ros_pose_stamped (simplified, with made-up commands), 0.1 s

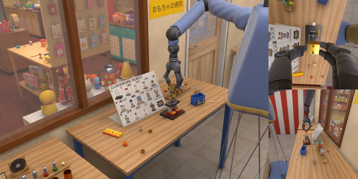R 579 -235 237, 0 0 -100, -95 30 0, 35, tips 0 -29 176, 15 28 178, -15 28 178. Base. Camera 21 1373 1000, 43 -80 -42, -89 -45 -5
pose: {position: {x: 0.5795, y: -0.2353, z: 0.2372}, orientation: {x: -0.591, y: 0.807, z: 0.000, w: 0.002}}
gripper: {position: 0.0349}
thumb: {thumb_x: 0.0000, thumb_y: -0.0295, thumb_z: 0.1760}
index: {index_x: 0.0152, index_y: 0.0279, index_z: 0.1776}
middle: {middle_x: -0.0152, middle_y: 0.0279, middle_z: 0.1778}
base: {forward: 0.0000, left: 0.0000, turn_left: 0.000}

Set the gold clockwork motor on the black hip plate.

pose: {position: {x: 0.5804, y: -0.2383, z: 0.1922}, orientation: {x: -0.591, y: 0.807, z: -0.002, w: 0.002}}
gripper: {position: 0.0201}
thumb: {thumb_x: 0.0000, thumb_y: -0.0171, thumb_z: 0.1723}
index: {index_x: 0.0152, index_y: 0.0181, index_z: 0.1747}
middle: {middle_x: -0.0152, middle_y: 0.0179, middle_z: 0.1751}
